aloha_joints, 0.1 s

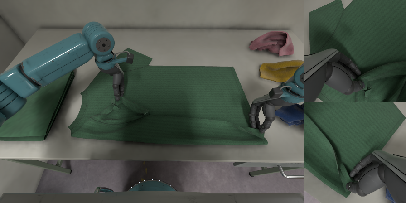R joints 57 77 -60 117 -102 85 -141, 349 -363 840, -64 1 -77, 77 0 -64, 16, tips 15 31 124, 21 62 125, 4 62 125. L joints 72 28 -66 90 66 -99 54, 476 130 842, -61 1 -79, -79 2 61, 17, tips 15 -31 124, 21 -63 126, 4 -63 126. Torso joints 251. Base. Head 0 57. Camera 161 0 1292, 54 0 -84, 0 -100 0
[1.259, 0.489, -1.160, 1.579, 1.155, -1.728, 0.950, 0.18, 0.015, -0.031, 0.124, 0.021, -0.063, 0.126, 0.004, -0.063, 0.126, 0.995, 1.342, -1.047, 2.044, -1.776, 1.489, -2.464, 0.16, 0.015, 0.031, 0.124, 0.021, 0.062, 0.125, 0.004, 0.062, 0.125, 0.251, 0.000, 0.000, 0.000, 0.000, 0.998]

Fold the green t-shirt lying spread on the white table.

[1.262, 0.487, -1.159, 1.571, 1.155, -1.728, 0.945, 0.25, 0.015, -0.027, 0.124, 0.021, -0.068, 0.126, 0.004, -0.067, 0.126, 0.999, 1.337, -1.045, 2.038, -1.775, 1.495, -2.467, 0.26, 0.015, 0.025, 0.124, 0.021, 0.068, 0.125, 0.004, 0.068, 0.125, 0.251, 0.000, 0.000, 0.000, 0.000, 0.998]
